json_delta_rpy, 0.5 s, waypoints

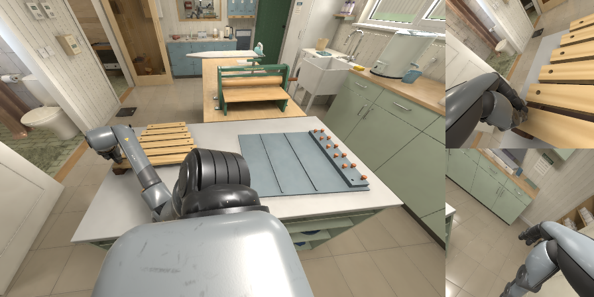R 587 -70 338, 0 0 -100, 100 0 0, 96, tips 17 -13 122, 29 106 123, 6 107 125, -18 107 121. L -361 587 70, 0 1 -100, 72 -69 0, 0, tips 17 -41 123, 24 -50 125, 6 -45 121, -13 -40 61. Base. Head 83 45. Camera 62 78 587, 8 71 -70, 99 -12 0

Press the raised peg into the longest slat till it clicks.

{"right": {"position": {"x": -1.5, "y": 2.2, "z": 1.0}, "rotation": {"roll": -0.1, "pitch": -0.1, "yaw": 0.0}}, "left": {"position": {"x": 15.8, "y": 4.8, "z": 23.9}, "rotation": {"roll": -0.4, "pitch": -0.1, "yaw": -0.6}, "thumb": {"thumb_x": 1.7, "thumb_y": -14.9, "thumb_z": -6.0}, "index": {"index_x": -1.0, "index_y": 7.5, "index_z": -3.0}, "middle": {"middle_x": 0.0, "middle_y": 0.4, "middle_z": -0.2}, "ring": {"ring_x": -0.1, "ring_y": -1.2, "ring_z": -2.7}}, "base": {"forward": 0.0, "left": 0.1, "turn_left": 0.0}}
